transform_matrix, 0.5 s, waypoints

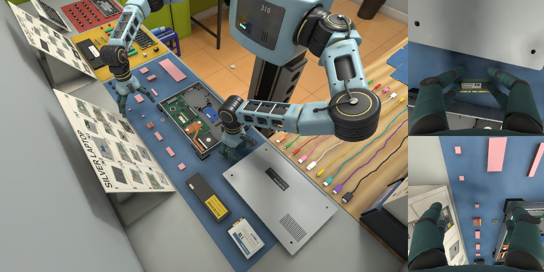R 557 -185 66, 0 17 -98, -100 4 0, 112, tips 19 -66 131, 19 66 131, -19 66 131, -19 -66 131. L 373 213 18, -3 16 -99, 98 18 0, 38, tips 18 27 131, 19 -27 131, -19 -35 131, -19 30 131. Base. Camera 703 467 750, -33 -44 -84, -78 62 -2
right matrix: -0.044 -0.999 0.003 0.557 -0.984 0.044 0.173 -0.185 -0.173 0.005 -0.985 0.066; gripper: 0.112; thumb: 0.019 -0.066 0.131; index: 0.019 0.066 0.131; middle: -0.019 0.066 0.131; ring: -0.019 -0.066 0.131
left matrix: -0.181 0.983 -0.028 0.373 0.970 0.183 0.162 0.213 0.165 0.002 -0.986 0.018; gripper: 0.038; thumb: 0.018 0.027 0.131; index: 0.019 -0.027 0.131; middle: -0.019 -0.035 0.131; ring: -0.019 0.030 0.131
base: 0.000 0.000 0.000

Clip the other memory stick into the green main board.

right matrix: -0.044 -0.999 0.003 0.558 -0.984 0.044 0.174 -0.184 -0.174 0.005 -0.985 0.066; thumb: 0.019 -0.065 0.131; ring: -0.019 -0.067 0.131
left matrix: -0.076 0.997 -0.016 0.375 0.985 0.077 0.155 0.197 0.155 -0.004 -0.988 0.057; gripper: 0.033; index: 0.019 -0.026 0.131; middle: -0.019 -0.024 0.131; ring: -0.019 0.025 0.131
